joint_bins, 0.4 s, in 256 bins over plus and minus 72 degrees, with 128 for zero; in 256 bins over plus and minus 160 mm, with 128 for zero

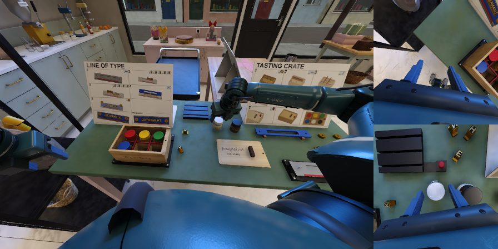R joints 78 67 -87 114 -115 75 62, 469 -316 64, 33 -7 -94, -19 -98 1, 62. L joints 67 72 -59 131 -106 94 65, 397 292 149, 31 6 -95, 17 -99 0, 62. Torso joints 406. Base. Head -19 46. Camera 106 -26 475, 66 -23 -72, -32 -95 0

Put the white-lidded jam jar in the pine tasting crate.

127 128 128 127 127 127 128 50 128 128 128 128 128 128 128 143 128 128 128 128 128 128
